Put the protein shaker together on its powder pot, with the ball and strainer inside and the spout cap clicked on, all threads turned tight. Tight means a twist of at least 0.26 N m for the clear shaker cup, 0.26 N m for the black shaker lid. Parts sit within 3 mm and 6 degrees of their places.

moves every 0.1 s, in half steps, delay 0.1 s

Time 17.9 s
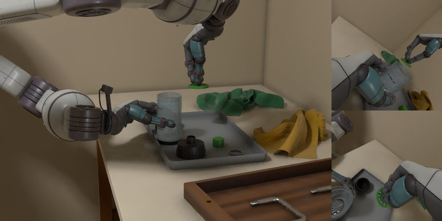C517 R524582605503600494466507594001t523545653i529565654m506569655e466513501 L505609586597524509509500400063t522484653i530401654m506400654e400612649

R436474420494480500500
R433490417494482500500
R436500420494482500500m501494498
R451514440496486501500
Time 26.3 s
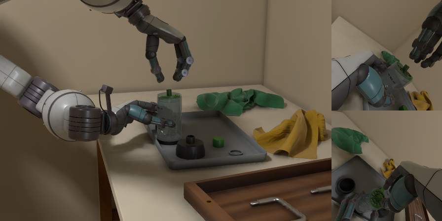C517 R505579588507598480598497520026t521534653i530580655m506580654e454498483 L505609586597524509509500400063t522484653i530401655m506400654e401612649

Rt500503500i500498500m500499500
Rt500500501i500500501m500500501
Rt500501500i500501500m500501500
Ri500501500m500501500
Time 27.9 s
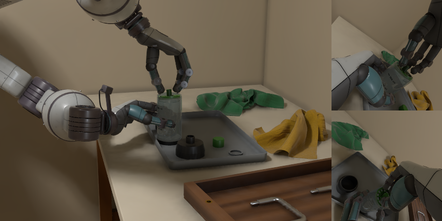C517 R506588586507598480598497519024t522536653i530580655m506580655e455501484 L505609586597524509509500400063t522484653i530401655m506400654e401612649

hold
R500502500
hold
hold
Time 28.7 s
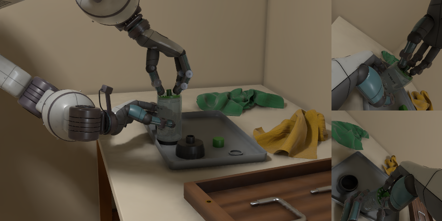C517 R506588586507598480598497519024t522536653i530580655m506580655e455501484 L505609586597524509509500400063t522484653i530401655m506400654e401612649

Rt500505500i500494500m500495500
Ri500494500m500495500
Rt500504500i500494500m500495500
Rt500504500i500494500m500495500
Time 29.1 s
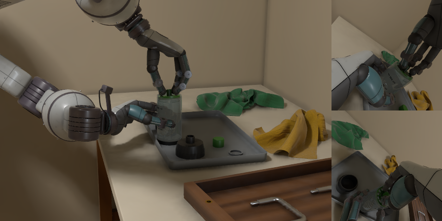C517 R506588586507598480598497519012t522541653i530573655m506574655e455501483 L505609586597524509509500400063t522484653i530401655m506400654e401612649

Rt500504500i500494500m500495500
Rt500499500i500493500m500495500
Ri500499499m500495500
Rt500503499i500496498m500500499
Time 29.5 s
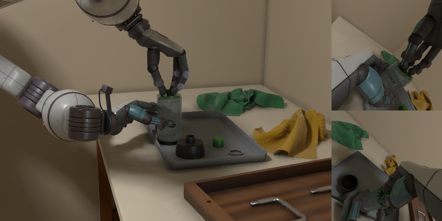C517 R506588586507598480598497519007t522541654i530569656m506568655e455501483 L505609586597524509509500400063t522484653i530401655m506400654e401612649

R500502500t500508498i500496498m500500499
Rt501510498i500495499m500500499
Ri500494499
R502500499503500501500t501507498i499494498
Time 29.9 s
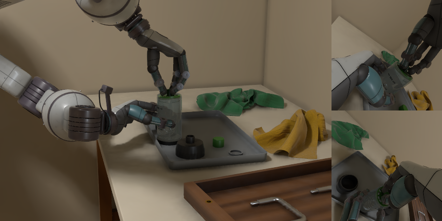C517 R506588586507598480598497519004t521544653i530568655m506568654e455501483 L505609586597524509509500400063t522484653i530401655m506400654e401612649

R504496499507500502500
R503494495512500504500
R504492492517500507500e484526457
R504494492521500508500e481530454
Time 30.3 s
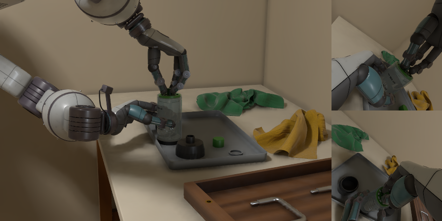C517 R506587586504599488598499519004t521544653i530568655m506568654e453504478 L505609586597524509509500400063t522484653i530402655m506400654e401612649

R506496492523500507500
R504498492516500505500
R503498495509500503500
hold
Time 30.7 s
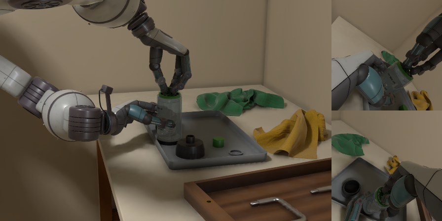C517 R507586585500600499598500519004t521544653i530568655m506568654e450507472 L505609586597524509509500400063t522484653i530401655m506400654e401612649

Lt501464492i499522496m501512498
hold
R500504500
R499508503
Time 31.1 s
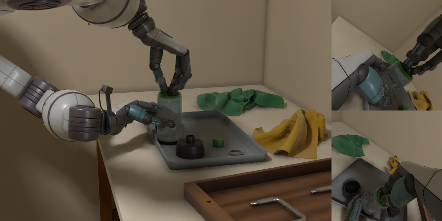C517 R507586585500600500598500519004t521544653i530568655m506568654e450508471 L505609586597524509509500400063t522484653i530401655m507400655e401612649

R499510503t503507498
R500510500
R500510500
R500508500
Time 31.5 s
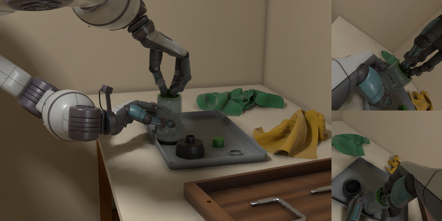C517 R507588585500600500598500519004t521544653i530568655m506568654e450508471 L505609586597524509509500400063t522484653i530401655m507400655e401612649

R500506500
R500506500
hold
R500500500 L500500500500500500500
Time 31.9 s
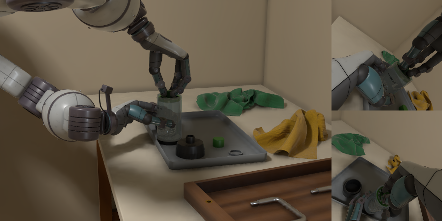C517 R506589585500600500598500519004t522544653i530568655m506567654e450509471 L505609586597524509509500400063t522484653i530401655m507400655e401612649

hold
hold
hold
hold
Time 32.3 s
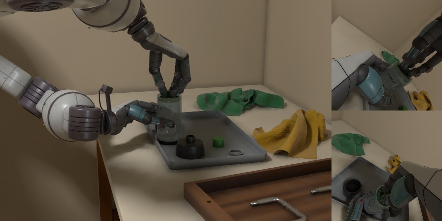C517 R506589585500600500598500519004t522544653i530568655m506567654e450509471 L505609586597524509509500400063t522484653i530401655m506400655e401612649

hold
Rt501505499i500495499
Rt500502500i500498500
R502502499t500499500i500501500m500501500
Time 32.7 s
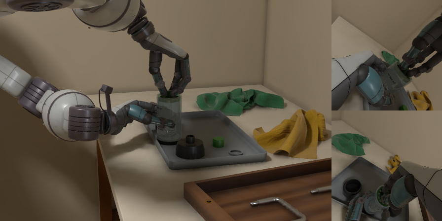C517 R506589585500600500598500519004t522544653i530568655m506567654e450509471 L505609586597524509509500400063t522484653i530401655m506400655e401612649

hold
Rm500502500
Rt500499500i500502500
Rt500498500i500504500m500503500
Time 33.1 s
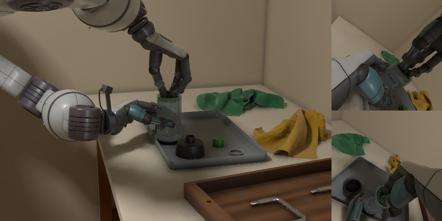C517 R506589585500600500598500519007t522542653i530569655m506569654e450509471 L505609586597524509509500400063t522484653i530401655m506400655e401612649

Rt500493500i500510500m500508501
Rt500492500i500512500
R500500500t500493500i500511499m500506500
Rt500495500i500507499
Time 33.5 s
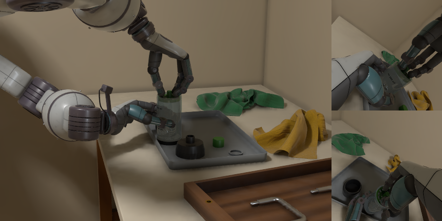C517 R507589585500600500598500519023t522535653i530580654m506576654e450509471 L505609586597524509509500400063t522484653i530401655m506400655e401612649

R500492500m500502500
R500484500t500502501i500501501
R500484500
Rt500504500i500498501
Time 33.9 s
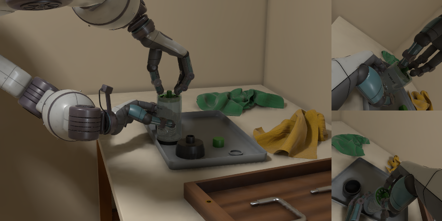C517 R506586585500600500598500519025t522535654i530583654m506578654e450508471 L505609586597524509509500400063t522484653i530401655m506400655e401612649

Ri500496500
Rt500504499i500499500
R500498500t500505499i500499499m500499500
R500480500t500496500i500507500m500507501
